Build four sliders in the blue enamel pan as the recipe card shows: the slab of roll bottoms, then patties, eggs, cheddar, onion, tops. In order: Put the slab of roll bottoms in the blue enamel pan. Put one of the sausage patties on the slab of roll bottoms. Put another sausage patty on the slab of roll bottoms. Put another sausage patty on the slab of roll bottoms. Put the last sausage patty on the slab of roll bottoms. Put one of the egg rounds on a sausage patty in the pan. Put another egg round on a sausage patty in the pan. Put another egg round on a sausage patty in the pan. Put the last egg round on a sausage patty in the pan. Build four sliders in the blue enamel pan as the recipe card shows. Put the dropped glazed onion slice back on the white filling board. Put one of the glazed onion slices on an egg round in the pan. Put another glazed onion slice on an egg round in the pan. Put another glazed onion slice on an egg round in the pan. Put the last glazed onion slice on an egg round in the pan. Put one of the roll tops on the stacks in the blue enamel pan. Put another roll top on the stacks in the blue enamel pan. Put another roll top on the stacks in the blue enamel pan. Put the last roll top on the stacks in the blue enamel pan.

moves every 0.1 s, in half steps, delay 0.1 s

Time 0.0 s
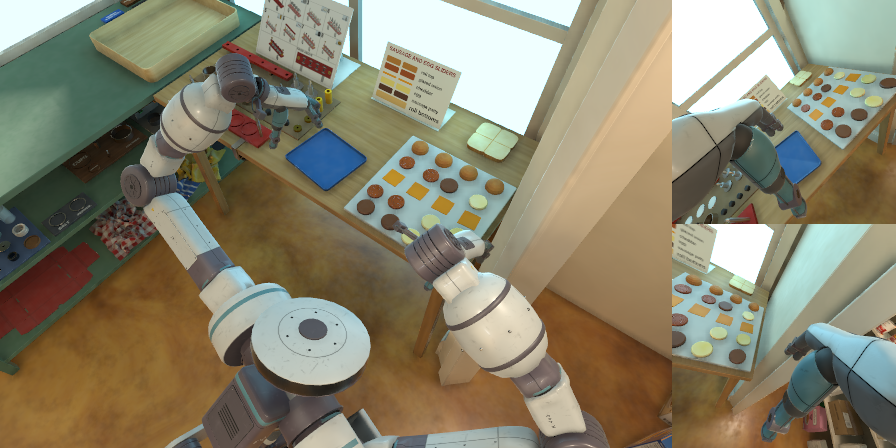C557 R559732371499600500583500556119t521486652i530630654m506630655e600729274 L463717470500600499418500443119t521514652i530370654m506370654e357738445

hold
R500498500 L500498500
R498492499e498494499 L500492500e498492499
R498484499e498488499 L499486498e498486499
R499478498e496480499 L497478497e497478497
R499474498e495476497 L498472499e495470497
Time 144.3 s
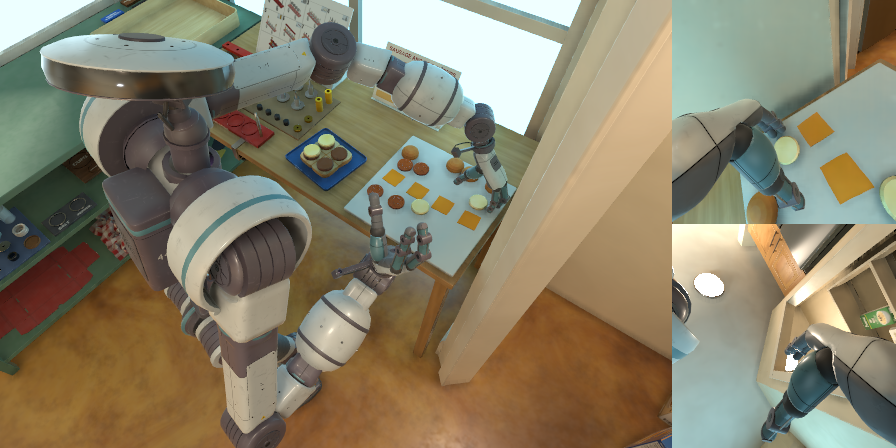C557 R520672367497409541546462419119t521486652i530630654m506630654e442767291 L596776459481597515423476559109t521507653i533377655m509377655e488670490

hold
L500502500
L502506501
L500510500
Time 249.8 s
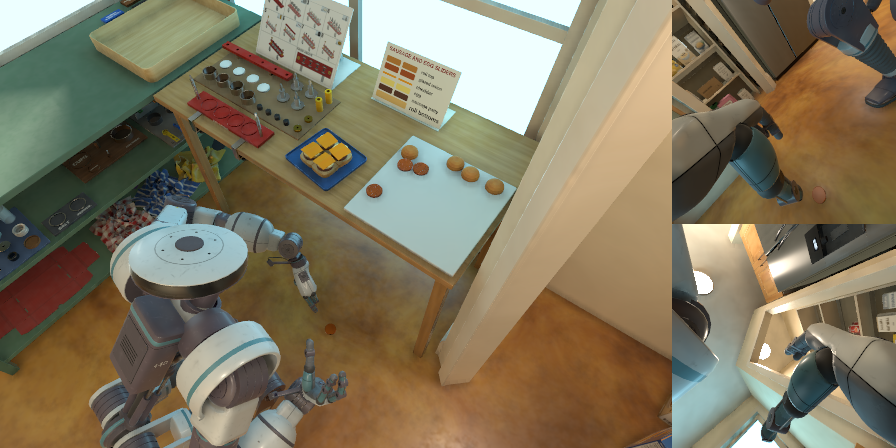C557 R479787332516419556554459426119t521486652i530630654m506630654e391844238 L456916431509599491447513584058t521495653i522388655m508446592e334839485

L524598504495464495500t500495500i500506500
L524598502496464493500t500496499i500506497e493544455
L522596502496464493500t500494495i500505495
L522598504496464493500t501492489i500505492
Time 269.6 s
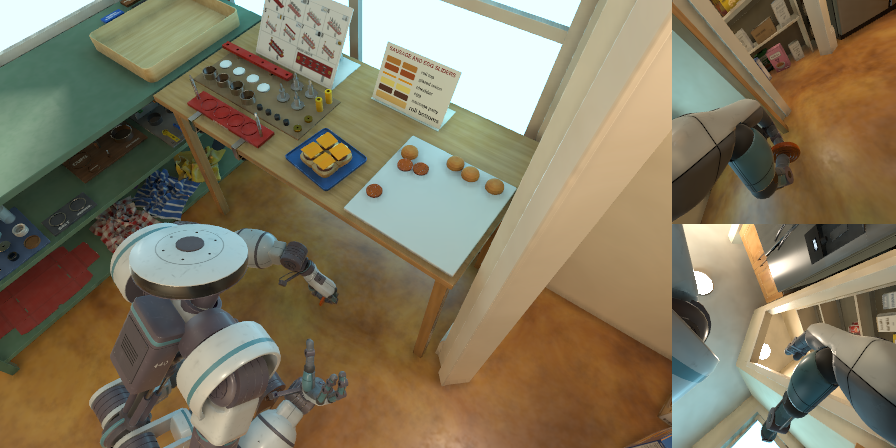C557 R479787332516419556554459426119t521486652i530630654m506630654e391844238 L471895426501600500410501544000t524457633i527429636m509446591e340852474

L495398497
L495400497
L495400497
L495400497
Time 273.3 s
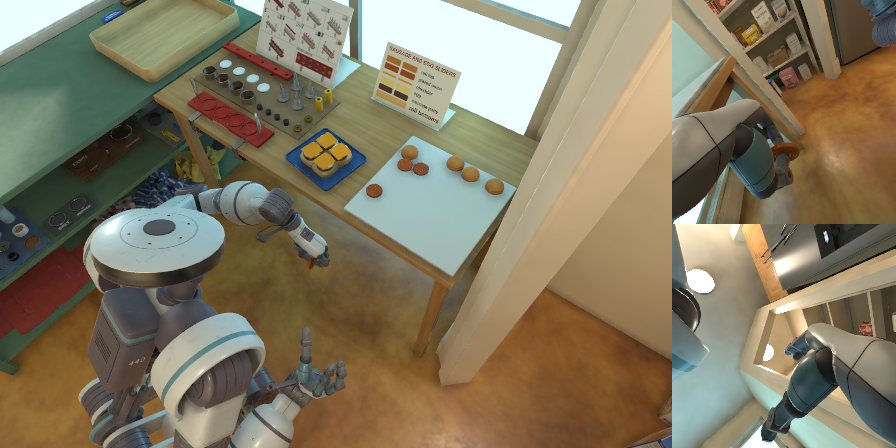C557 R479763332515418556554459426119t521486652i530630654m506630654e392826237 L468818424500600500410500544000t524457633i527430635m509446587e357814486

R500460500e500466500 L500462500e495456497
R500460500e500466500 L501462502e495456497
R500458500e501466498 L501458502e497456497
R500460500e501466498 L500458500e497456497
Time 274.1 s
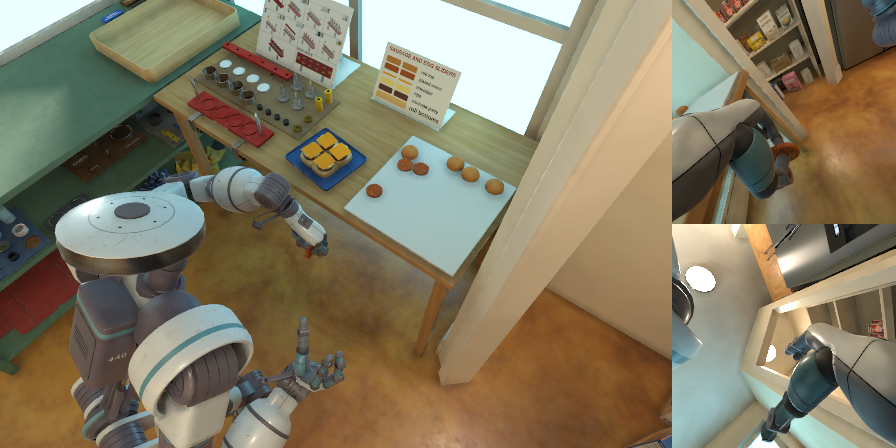C557 R479744332515418556553459426119t521486652i530630654m506630654e393810237 L468799424500600501410500543000t524457633i527430635m509446587e355793485

R500458500e502466501 L500458500e498456499
R500458500e502466501 L500456500e498456499
R500458500e502466501 L500458500e498456499
R500460500e502466501 L500460500e498458499
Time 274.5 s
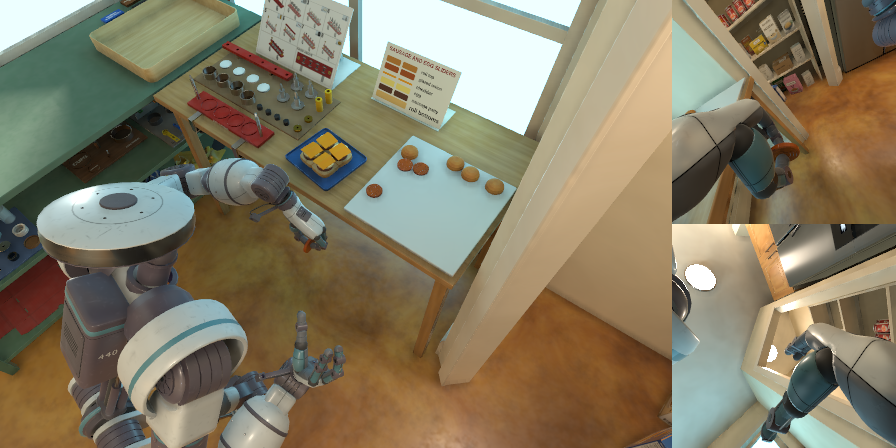C557 R479736332515418556554459426119t521486652i530630654m506630654e393804237 L468791424500600500410500543000t524457633i527430635m509446587e355786485

R500460500e502466501 L500460500e498458499
R500456500e502466501 L500456500e498456499
R500456500e500466500 L500456500e498454499
R500460500e500466500 L499458502e496454499
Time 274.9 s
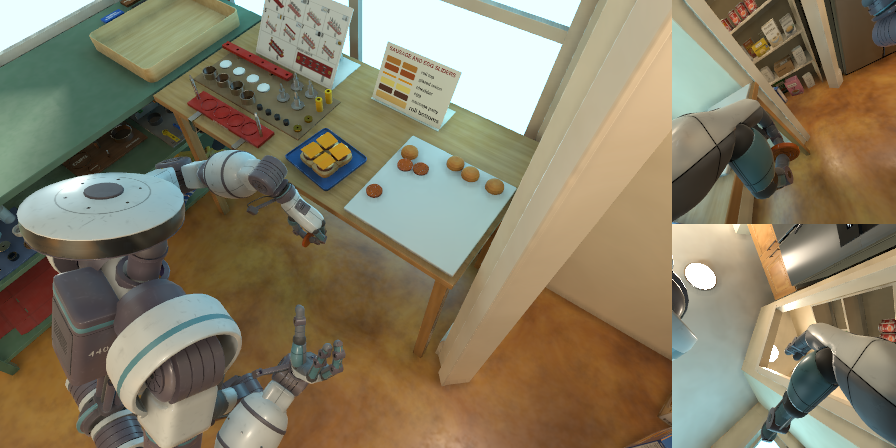C557 R479727332515418556554459426119t521486652i530630654m506630654e394797237 L468783424500600500410500544000t524457633i527430635m509446587e354776485

R500462500e500466500 L499460502e496456499
R500458500e502466501 L502456501e498454499
R500458500e501466502 L502458501e498454499
R500458500e501466502 L500458500e496454499
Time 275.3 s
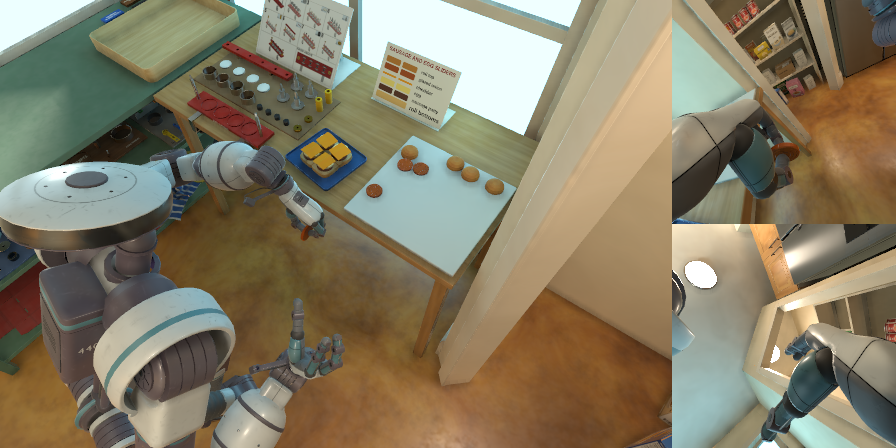C557 R479718332515418556554459426119t521486652i530630654m506630654e394789237 L468774424500600501410500544000t524457633i527430635m509446587e354767485

R500460500e502466501 L500460500e495454497
R498460499e502464501 L500458500e495452497
R499460498501500498500e499464502 L500458500e495450497
R501456498e501464502 L500454500e493448496
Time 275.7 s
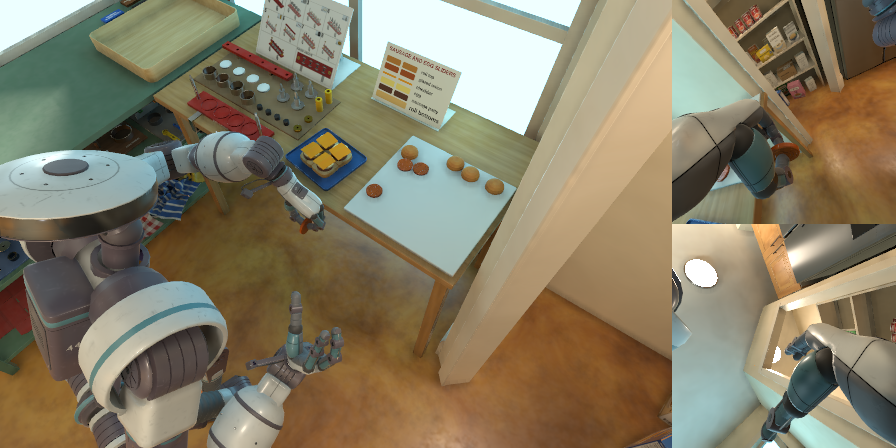C557 R479710332515418556554459426119t521486652i530630654m506630654e394782237 L468765424500600500410500544000t524457633i527430635m509446587e353757484

R500454500e502462501 L500456500e491446496
R500458500e500460500 L500458500e491444496
R500456500e500462500 L500456500501500498500e489444495
R500456500e500464500 L500454500e489444495
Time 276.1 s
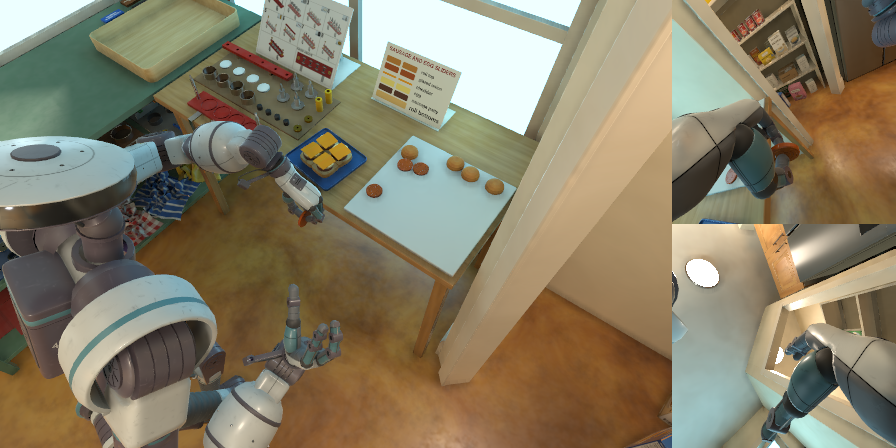C557 R479700332514418555553459426119t521486652i530630654m506630654e394774237 L468755424500600500410500544000t524457633i527430635m509446587e352745483

R500460500e500464500 L500458500e489444493
R500464500e498464499 L498464499e488446491
R500466500e498466499 L498468499e487446488
R500472500499500502500e496468499 L498474499e483450485
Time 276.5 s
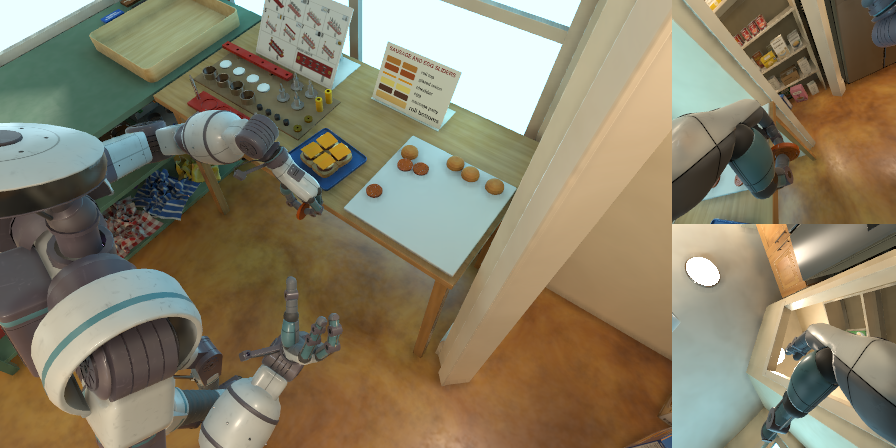C557 R479691332514418555553459426119t521486652i530630654m506630654e394766237 L468746424501600501410501544000t524457633i527430635m509446587e349733482

R500480500e496476499 L500482500499500502500e487460488
R499488502e496486499 L499490498e494476492
R501496502498500501500e498494499 L499500498498500501500e497492495
Re499498498 L500500500e499500498
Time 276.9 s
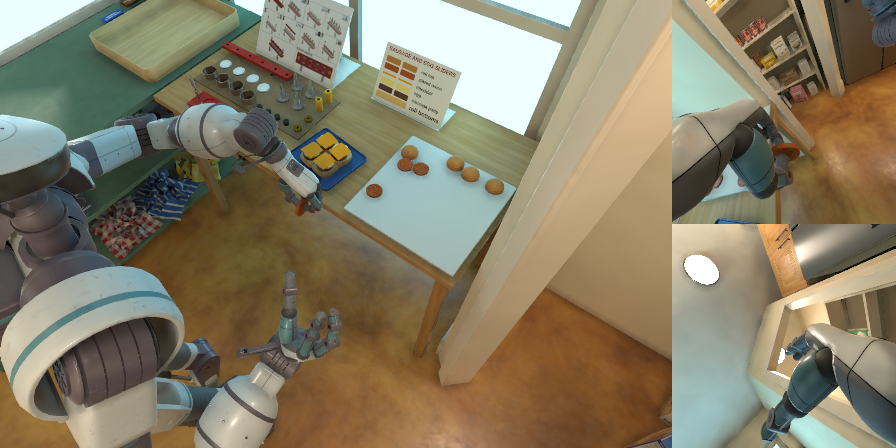C557 R479687332515418556554459426119t521486652i530630654m506630654e394761237 L468743424500600500410500544000t524457633i527430635m509446587e347725479

hold
hold
R501498498
hold
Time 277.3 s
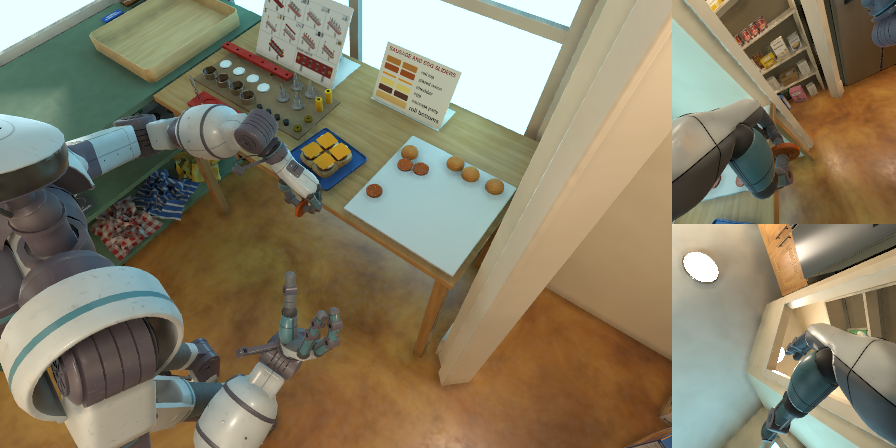C557 R479687332515419556554459426119t521486652i530630654m506630654e394761237 L468743424500600500410500544000t524457633i527430635m509446587e346725479

R500498500 B502500500
B510500500
B522500500
B535500500
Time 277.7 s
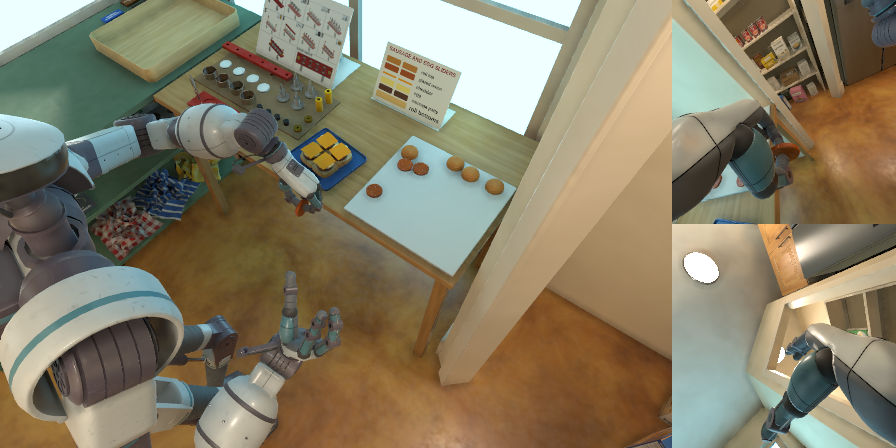C557 R480687333515419556554459426119t521486652i530630654m506630654e395761238 L469743424500600500410500544000t524457633i527430635m509446587e347725480

B546500500
B555499500
B561499500
B564499500
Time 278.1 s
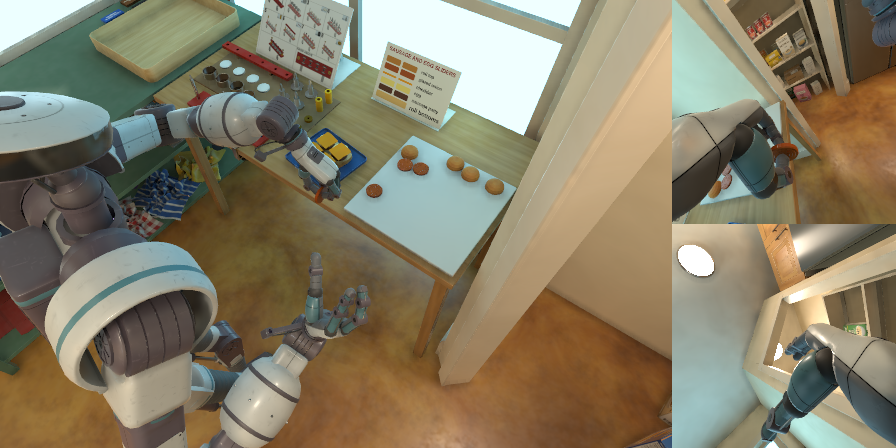C557 R494687345515419556554459426119t521486652i530630654m506630654e409761250 L483743437500600500410500544000t524457633i527430635m509446587e361725492

B564500500
B562500500
B557500500
B548499500
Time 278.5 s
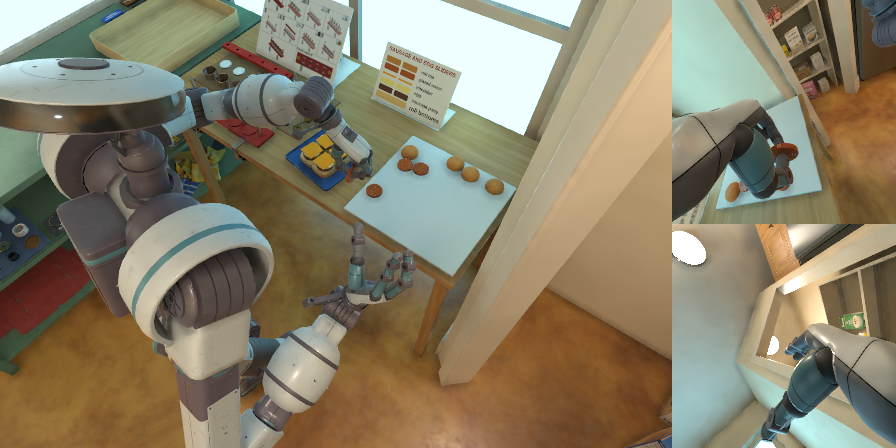C557 R519687365515419556554459426119t521486652i530630654m506630654e435761271 L507743456500600500410500544000t524457633i527430635m509446587e387725513

B538499500
B526500500
B513500500
hold
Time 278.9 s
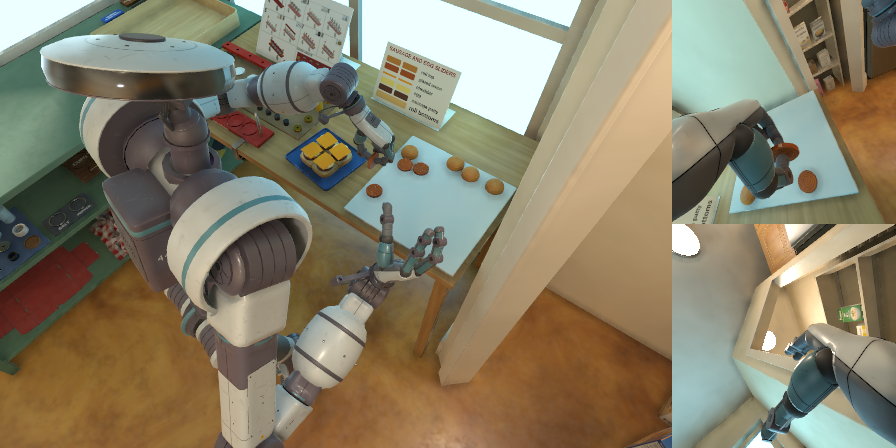C557 R530687374515419556554459426119t521486652i530630654m506630654e443761278 L519743465500600499410500544000t524457633i527430635m509446587e396725520

hold
hold
hold
hold
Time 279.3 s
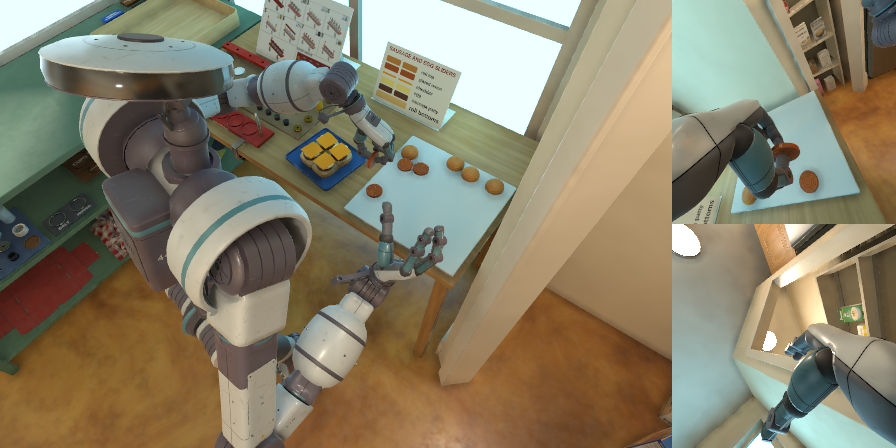C557 R529687373515419556554459426119t521486652i530630654m506630654e444761278 L518743465500600500410500544000t524457633i527430635m509446587e397725520

hold
hold
hold
hold
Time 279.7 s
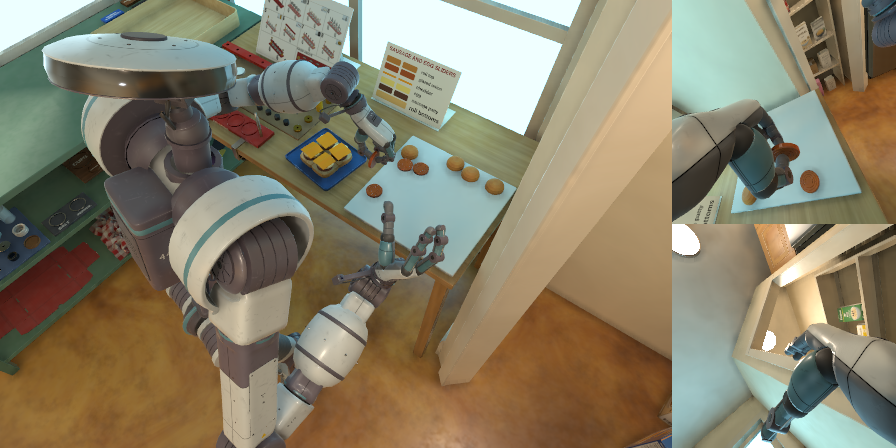C557 R530687374515419556554459426119t521486652i530630654m506630654e444761279 L518743466500600500410500544000t524457633i527430635m509446587e397725521

hold
Le499484510
Le496462524
Le496446532
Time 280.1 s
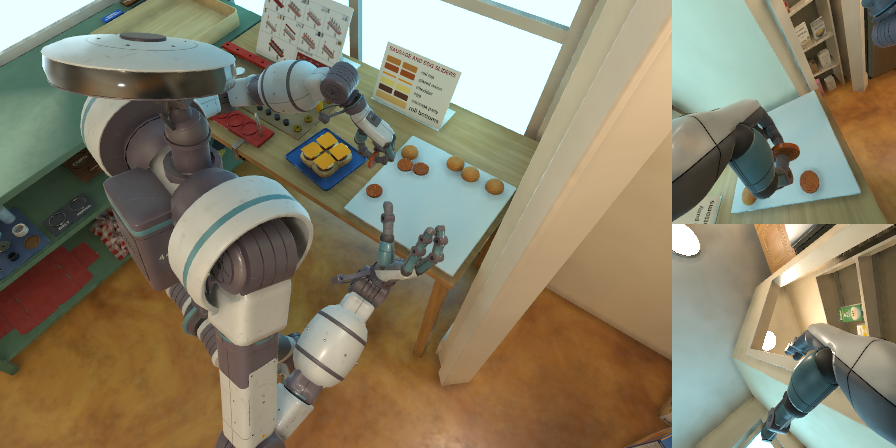C557 R530687374515419556554459426119t521486652i530630654m506630654e444761279 L518743465500600500410500544000t524457633i527430635m509446587e397724521

Le495442534
Le496442532
Le499442529
Le500442525
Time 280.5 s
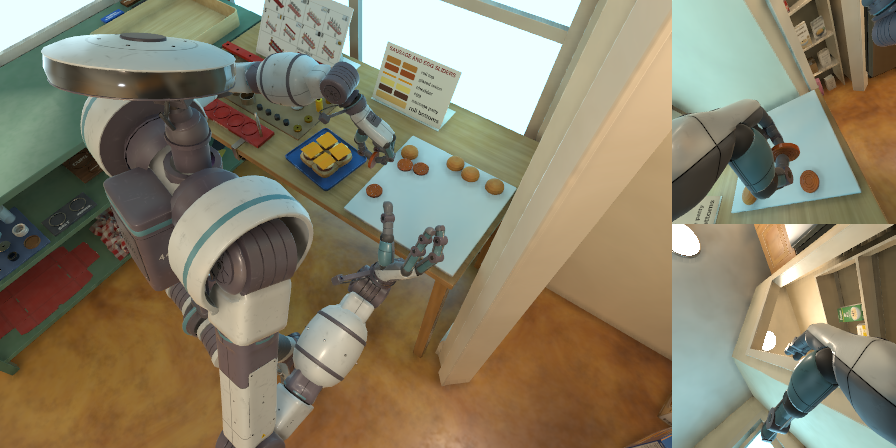C557 R530687374515419556554459426119t521486652i530630654m506630654e444761279 L518743465500600500410500544000t524457633i527430635m509446587e396712528

L501500498e500442523
Le501442521
Le503444519
Le503446519
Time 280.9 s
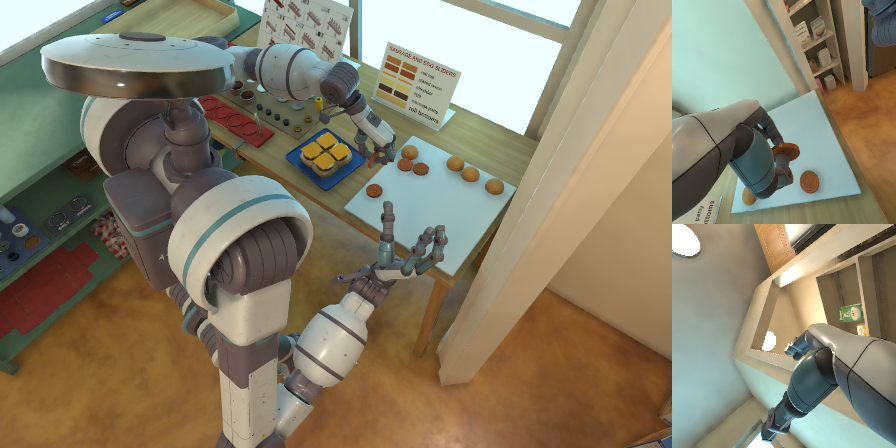C557 R530687374515419556554459426119t521486652i530630654m506630654e444761279 L518743465500600500410500544000t524457633i527430635m509446587e396696534

Le504446518
Le505446514
Le507444512
Le507444512
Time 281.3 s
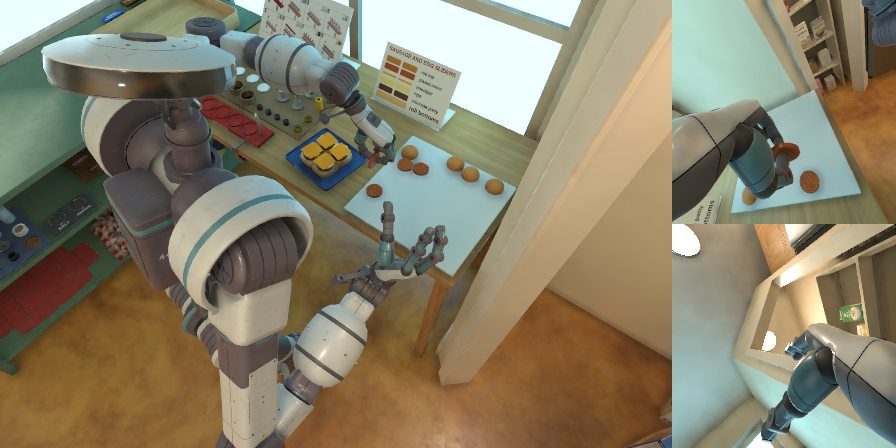C557 R530687374515419556554459426119t521486652i530630654m506630654e444761279 L518743465500600500410500544000t524457633i527430635m509446587e397688537

L500500500e508446510
Le510446509
Le511446507
L501500498e511446507
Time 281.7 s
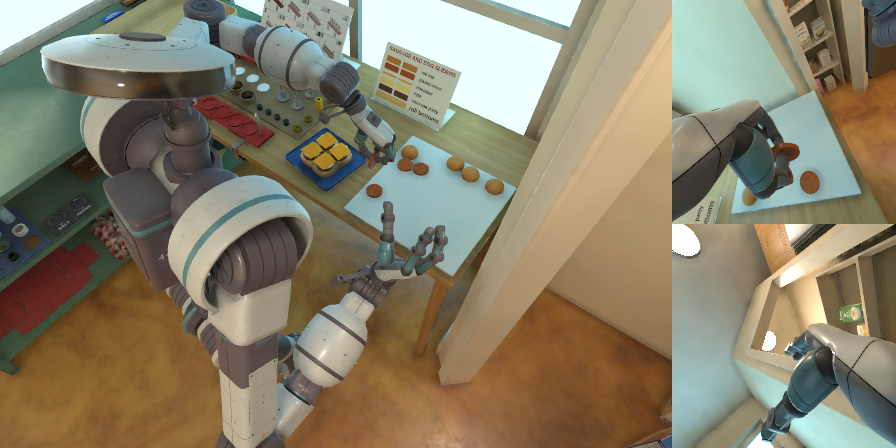C557 R530687374515419556554459426119t521486652i530630654m506630654e444761279 L518743466500600500410500544000t524457633i527430635m509446587e399676539

Le514442504
Le514444502
Le514444502
Le512456501
